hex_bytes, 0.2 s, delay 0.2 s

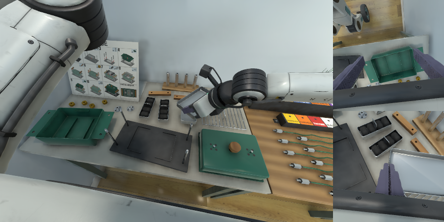R 83 381 317, -38 82 43, 76 1 65, 2. L -423 238 154, 0 100 0, -99 0 16, 128. Base. Head 9 51. Camera 1299, 0 77 63, 100 0 0

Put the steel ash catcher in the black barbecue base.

80B70A7F79F47F2521FFF800800800800800800000800800800800800
